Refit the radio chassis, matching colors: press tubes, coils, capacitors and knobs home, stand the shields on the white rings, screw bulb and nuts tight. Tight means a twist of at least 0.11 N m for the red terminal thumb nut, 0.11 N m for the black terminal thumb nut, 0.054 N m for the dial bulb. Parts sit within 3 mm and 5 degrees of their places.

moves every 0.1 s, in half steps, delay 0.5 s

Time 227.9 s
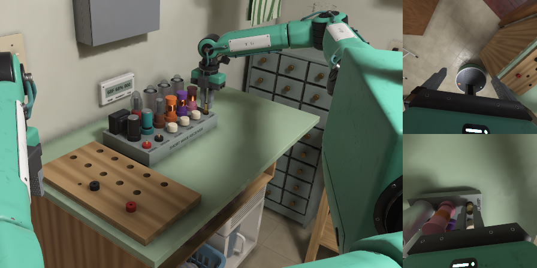C529 R512647567500600499586499449014e597568539 L436603364500600500515500599110e473566282

hold
hold
R500478497e500488500
R498454494
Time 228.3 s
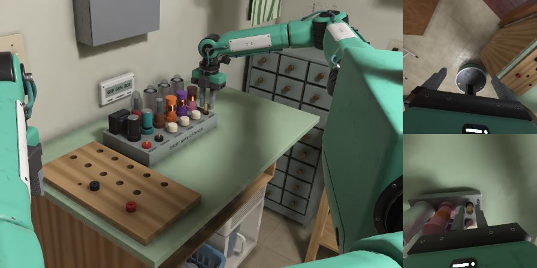C529 R512647567500600500586500449024e597568539 L436603364500600500515500599110e473566282

R487438477
R472438456
R457454437500494500500
R451478426500488500500
R454496429500476500500
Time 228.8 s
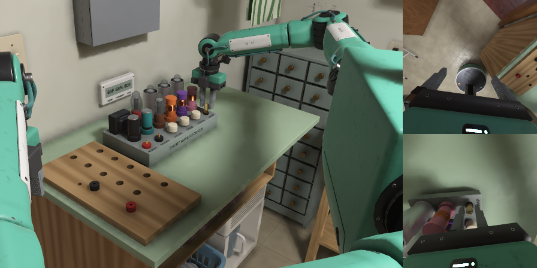C529 R512646567500600499586499449024e597567539 L436603365500600500515500599110e473566282

R457502437500466500511
R460506440500464500500
R460508440500464500500
R461508442500462500500
